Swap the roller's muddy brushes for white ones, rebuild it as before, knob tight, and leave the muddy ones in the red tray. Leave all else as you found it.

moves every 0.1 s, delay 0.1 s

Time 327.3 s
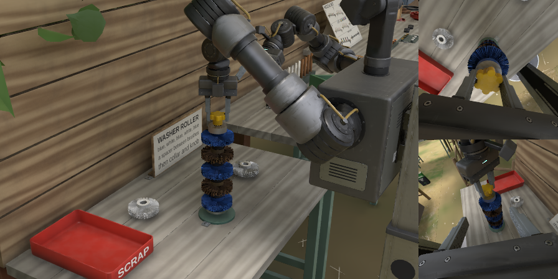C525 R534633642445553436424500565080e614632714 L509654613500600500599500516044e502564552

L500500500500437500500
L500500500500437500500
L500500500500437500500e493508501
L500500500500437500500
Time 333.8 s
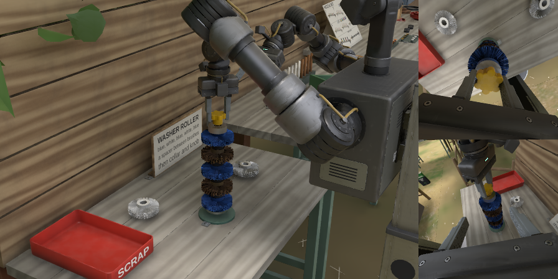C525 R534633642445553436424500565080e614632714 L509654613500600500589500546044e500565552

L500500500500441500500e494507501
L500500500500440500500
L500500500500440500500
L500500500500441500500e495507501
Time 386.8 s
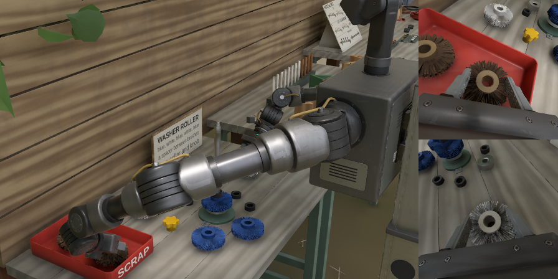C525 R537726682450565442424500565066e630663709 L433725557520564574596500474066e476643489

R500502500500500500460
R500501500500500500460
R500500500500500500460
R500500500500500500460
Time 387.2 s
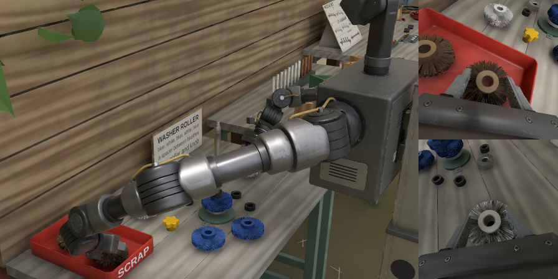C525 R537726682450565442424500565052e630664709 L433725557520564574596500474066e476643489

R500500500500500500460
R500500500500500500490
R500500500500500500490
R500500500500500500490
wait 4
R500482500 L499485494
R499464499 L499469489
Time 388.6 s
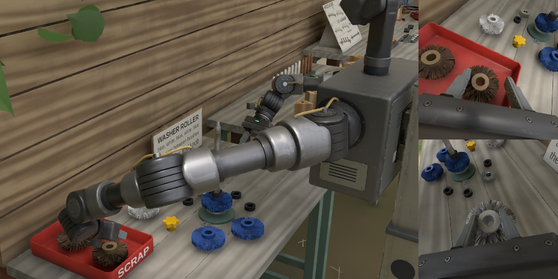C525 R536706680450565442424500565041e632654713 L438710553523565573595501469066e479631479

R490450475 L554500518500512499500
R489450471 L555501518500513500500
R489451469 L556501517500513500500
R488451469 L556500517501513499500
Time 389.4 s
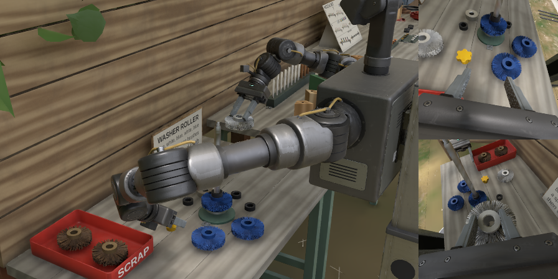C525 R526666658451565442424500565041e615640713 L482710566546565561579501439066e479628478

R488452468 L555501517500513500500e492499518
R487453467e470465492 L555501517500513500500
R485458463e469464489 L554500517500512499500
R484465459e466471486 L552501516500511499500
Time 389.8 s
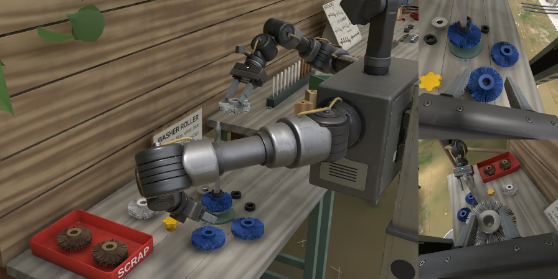C525 R521647645451565442424500565041e603627710 L504711573556565552568501426066e476629486

R482475453e462479480 L545500514500510500500
R481485450 L534501510500508500500
R480491447 L518500506
R480498448
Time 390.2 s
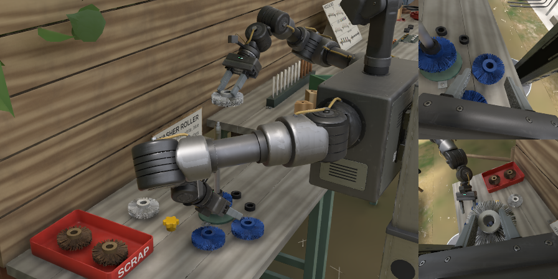C525 R513638626451565442424500565041e587619701 L521711578562565544558500418066e473631494

R485510459
R490518474 L500499499
R496515489
hold
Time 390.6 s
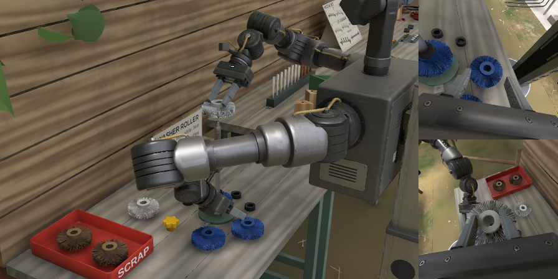C525 R507642611451565442424500565041e578622694 L522711578563564544557500418066e474631494

L500500501
hold
hold
R500510500
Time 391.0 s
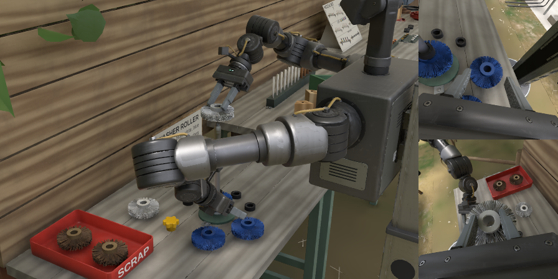C525 R507643611450565442424500565041e578622694 L522711578563564544557500418066e473631494

R501521501
R501530500
R501534500
R501541500
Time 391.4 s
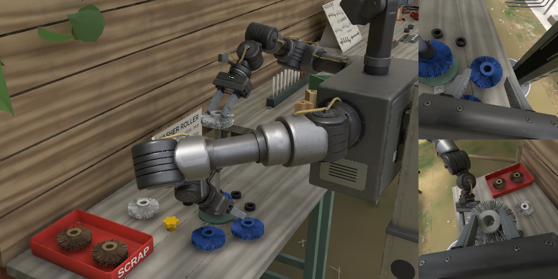C525 R507652611451564442424500565041e579630695 L522711578563564544557500418066e473631494

R500547500
R500551500
R500552500
R500551500
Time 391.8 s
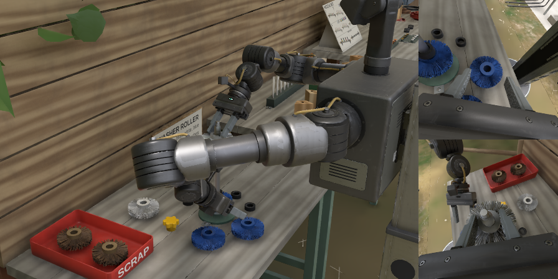C525 R507671611451565442424500565041e582645695 L522711578563564544557500418066e473631494

R500551500
R501550500
R501549500
R501544500
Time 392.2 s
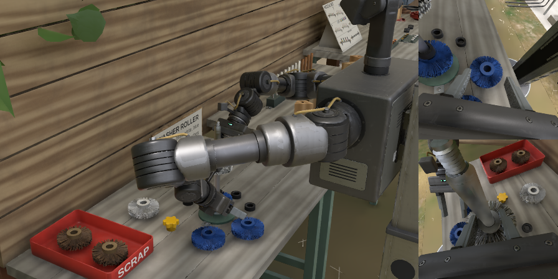C525 R508691611451565442424500565041e586659693 L522711578563564544557500418066e473631494

R500536500
R500523500
R500513500
hold
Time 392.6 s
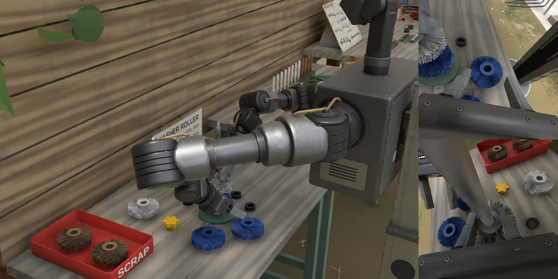C525 R507704611451564442424500565041e589666691 L522711578563564544557500418066e473631494

hold
R500501500500500500525
hold
hold
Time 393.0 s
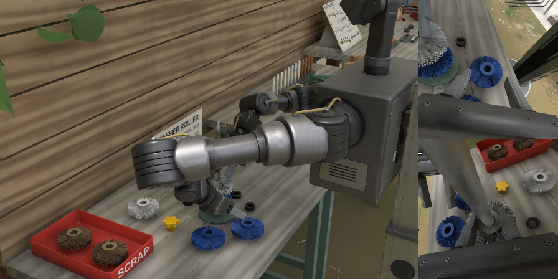C525 R508705611450564442424500565046e589666691 L522711578563564544557500418066e473631494

hold
hold
hold
R502499502
R511495513
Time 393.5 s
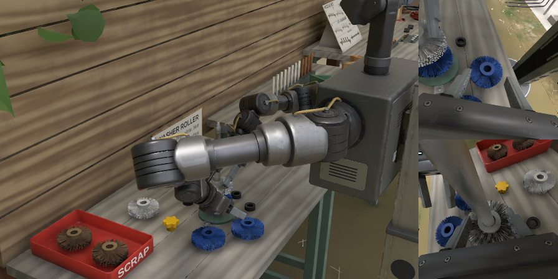C525 R508705611450564442424500565066e589666691 L522711578563564544557500418066e473631494

R520490525
R530487535500499500500
R536490537500497500497
R540505531500493500500
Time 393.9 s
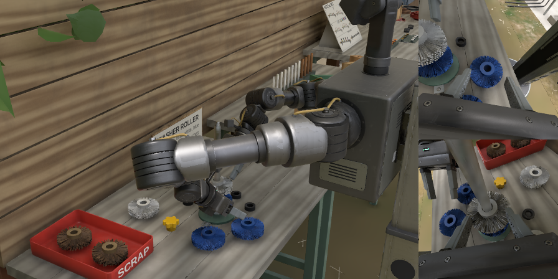C525 R517701621451564442424500565066e602663701 L522711578563564544557500418066e473631494

R541521523499489500500
R541533515499487500500
R539537511500486500497
R533533508500488500500
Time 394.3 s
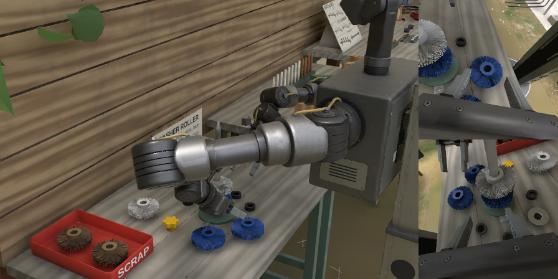C525 R533710630460564435415500552060e617666705 L522711578563564544558500418066e473631494

R525524505500491500500
R513513503500495500500
R505505501
hold
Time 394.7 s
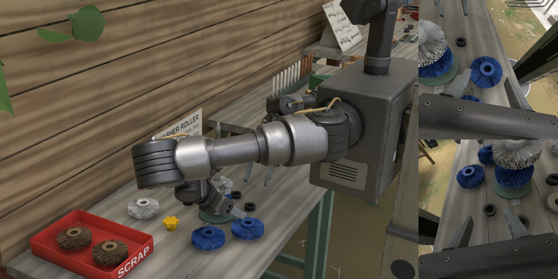C525 R542719632467564430410500543060e621667706 L522711578563564544557500418066e473631494

hold
R493512484
R486524469501500499500
R485535465
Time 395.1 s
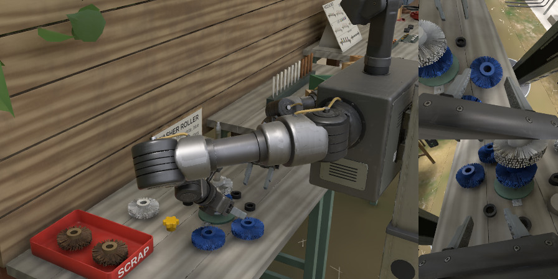C525 R539723626467564431410500543060e616671702 L522711578562564544557500418066e473631494

R488536474
R494525486
hold
hold
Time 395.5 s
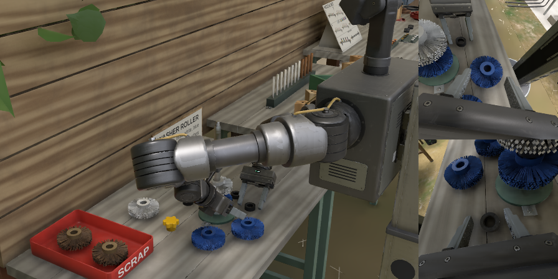C525 R536733619468565431410500543060e612678696 L522711578563564544557500418066e473631494

hold
R500500500
R500501500
R500502501
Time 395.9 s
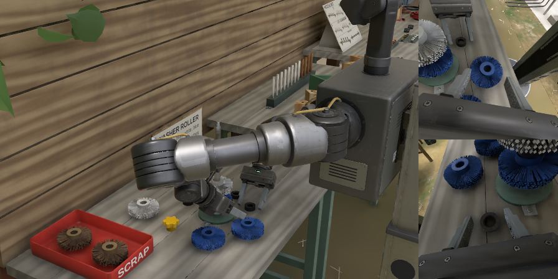C525 R536733619468565431410500543060e612678696 L522711578563564544557500418066e473631494

R500502501500500500460
R500501500500500500460
R500500500500500500460
hold
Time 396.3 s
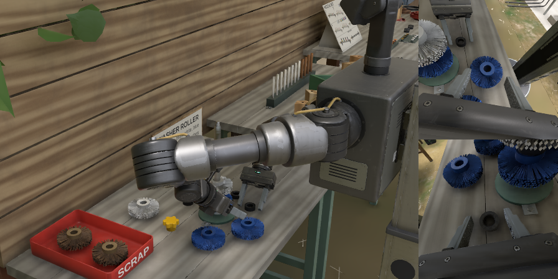C525 R536734619468565431410500543046e612678696 L522711578563564544557500418066e473631494

R500499500500500500460
R500500500500500500465
R500500500
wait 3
R500482500
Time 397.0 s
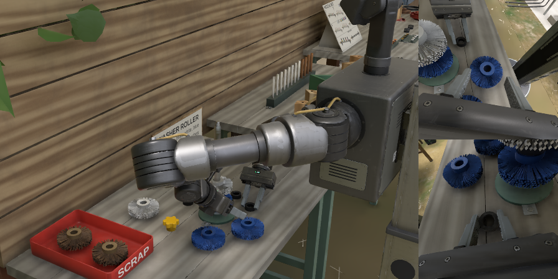C525 R536734619468565431410500543034e612678696 L522711578563564544557500418066e473631494

R500464500
R499450500
R499446499499501500500
R498442499499502500500
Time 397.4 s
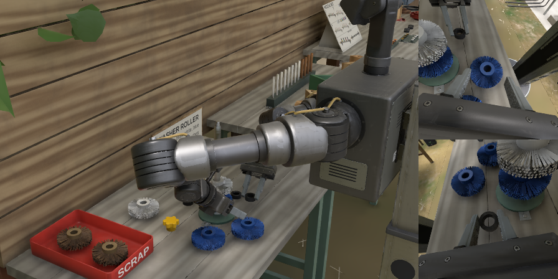C525 R536719619467565431410500543034e610670701 L522711578563564544557500418066e473631494

R497443499500502500500
R496443499500503500500
R495442498500504500500
R495442498500505500500e485462508
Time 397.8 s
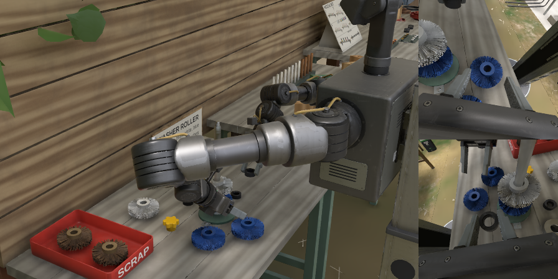C525 R534696619464565433412500547034e605658705 L522711578563564544557500418066e473631494

R495442498500505500500
R495442499499505500500
R495443498499504500500
R493442498500504500500
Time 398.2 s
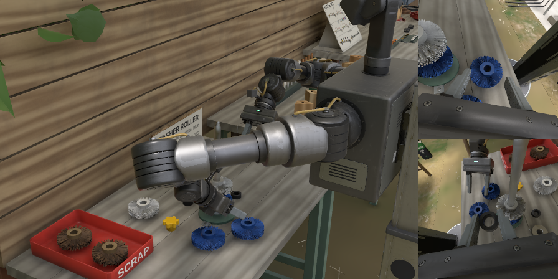C525 R532673619460564435415500553034e600642707 L522711578563564544557500418066e473631494

R489444496500505500500
R480450493500506500500
R469457490500506500500
R457471487500506500500
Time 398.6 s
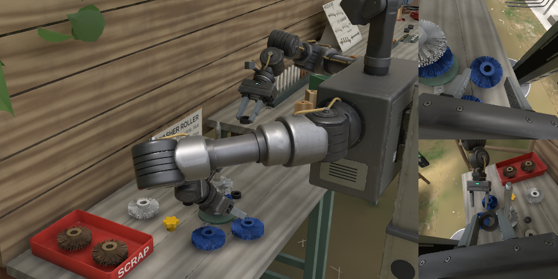C525 R526651617455564438419500559034e591626704 L522711578563564544557500418066e473631494

R451485485500505500500
R459504487500504500500
R473517491500503501500
R488516497
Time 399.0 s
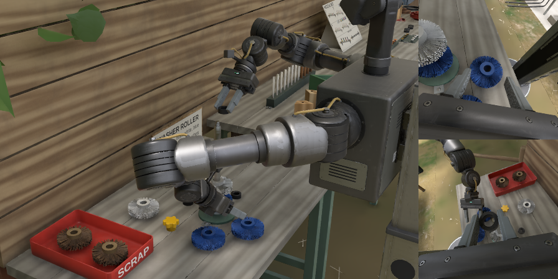C525 R509647611452565441423501564034e579624696 L522711578563564544557500418066e473631494

R497508500
hold
hold
hold
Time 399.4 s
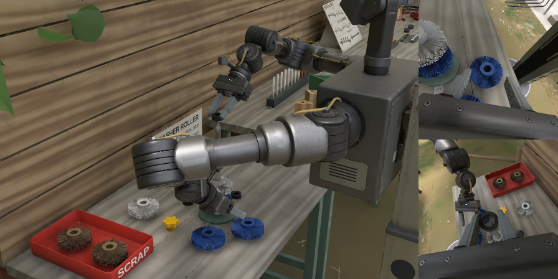C525 R507650611451564441424500565034e579626695 L522711578563564544557500418066e473631494

R500511500
R500521501
R500530501
R500533501
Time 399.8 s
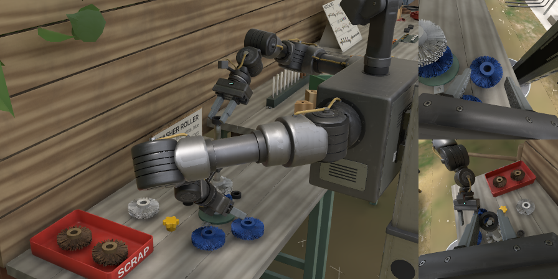C525 R507656611451564441424500565034e580631696 L522711578563564544557500418066e473631494

R500542500
R500547500
R500550501
R500551501
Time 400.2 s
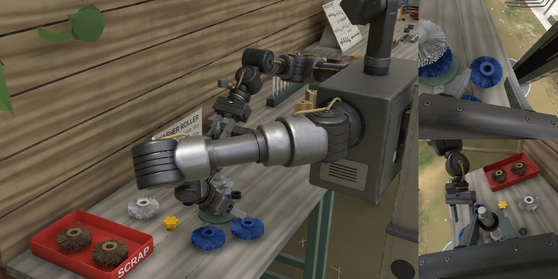C525 R507673611451564441424500565034e582645695 L522711578563564544557500418066e473631494

R500551500
R500550500
R501545500
R501535500
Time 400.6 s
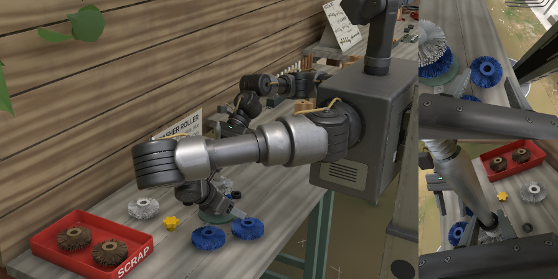C525 R507693611451564441424500564034e586658693 L522711578563564544557500418066e473631494

R500523500
R500512500
R500505500
hold
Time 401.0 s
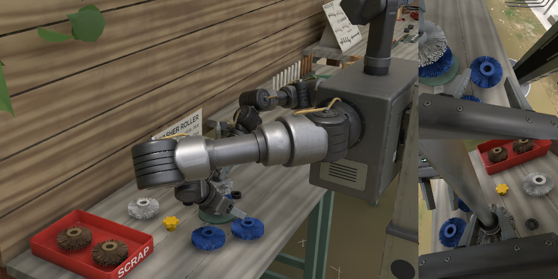C525 R507702611451564441424500565034e588663692 L522711578563564544557500418066e473631494

hold
R500501501501500500526 L514512511500501500500
L527524520
L531534522
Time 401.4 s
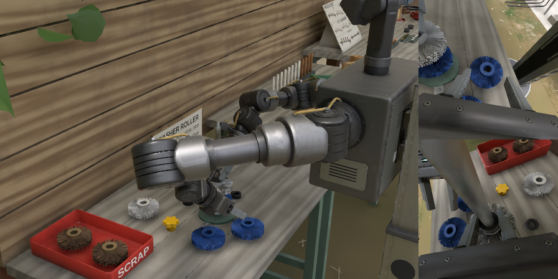C525 R507702611450564442424500565034e588663692 L525714580563564544557500418066e473635500

R501501501500500499500 L523535518
R501499499 L513524509
L505510503
R500499499
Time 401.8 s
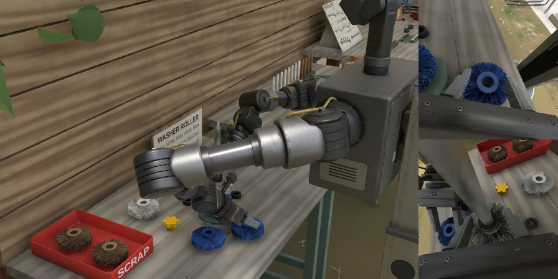C525 R507702611451565442424500565060e588663692 L533725586563564543557500418066e473644507

hold
hold
hold
hold
